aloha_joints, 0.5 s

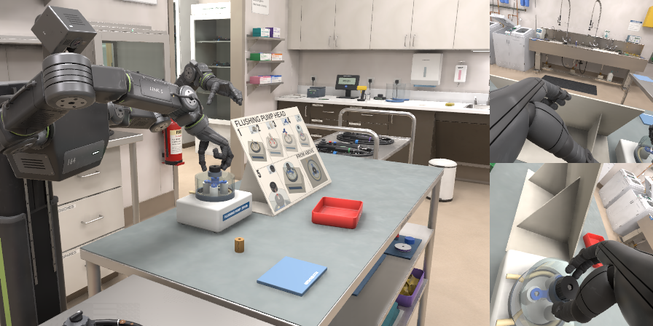R joints 119 26 -113 103 91 -46 39, 520 3 1052, -1 -2 -100, 76 65 -2, 40, tips 13 13 104, 20 66 105, 5 66 105, -9 34 52, -18 33 48. L joints 8 75 28 122 95 -62 59, 455 301 1200, 26 -75 -61, -96 -23 -14, 81, tips 13 10 103, 18 -89 104, 3 -89 105, -11 -90 102, -24 -88 86. Torso joints 702. Base. Camera 898 -1101 1345, -25 94 -24, 97 26 1
[0.141, 1.313, 0.492, 2.126, 1.666, -1.085, 1.037, 1.00, 0.013, 0.010, 0.103, 0.018, -0.089, 0.104, 0.003, -0.089, 0.105, -0.011, -0.090, 0.102, -0.024, -0.088, 0.086, 2.079, 0.461, -1.977, 1.806, 1.582, -0.801, 0.688, 0.50, 0.013, 0.013, 0.104, 0.020, 0.066, 0.105, 0.005, 0.066, 0.105, -0.009, 0.034, 0.052, -0.018, 0.033, 0.048, 0.702, 0.000, 0.000, 0.000]

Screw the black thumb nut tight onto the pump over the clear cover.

[0.137, 1.307, 0.496, 2.127, 1.663, -1.089, 1.035, 1.00, 0.013, 0.010, 0.103, 0.018, -0.089, 0.104, 0.003, -0.089, 0.105, -0.011, -0.090, 0.102, -0.024, -0.088, 0.086, 1.714, 0.367, -1.583, 1.261, 2.249, -1.326, -1.087, 0.26, 0.013, 0.025, 0.104, 0.020, 0.055, 0.105, 0.005, 0.055, 0.105, -0.009, 0.034, 0.056, -0.018, 0.033, 0.049, 0.703, 0.000, 0.000, 0.000]
